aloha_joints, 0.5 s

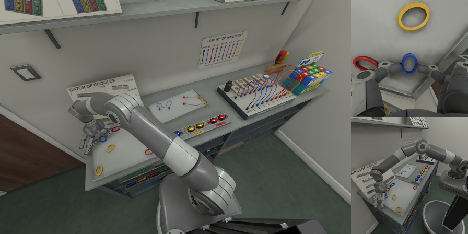R joints -40 59 11 63 -26 68 -95, 540 522 832, -4 5 -100, -59 81 6, 34, tips 0 -30 158, 30 120 162, 0 27 160, -30 121 160. Torso joints 730. Base. Camera 14 139 1593, 61 -15 -78, -24 -97 0
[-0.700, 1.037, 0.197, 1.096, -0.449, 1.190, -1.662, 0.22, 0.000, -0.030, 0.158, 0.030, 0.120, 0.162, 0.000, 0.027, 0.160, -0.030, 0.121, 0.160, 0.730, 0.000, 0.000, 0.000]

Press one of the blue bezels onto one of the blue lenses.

[-0.699, 0.999, 0.198, 1.095, -0.459, 1.237, -1.678, 0.12, 0.000, -0.026, 0.156, 0.030, 0.108, 0.169, 0.000, 0.020, 0.157, -0.030, 0.106, 0.170, 0.729, 0.000, 0.000, 0.001]
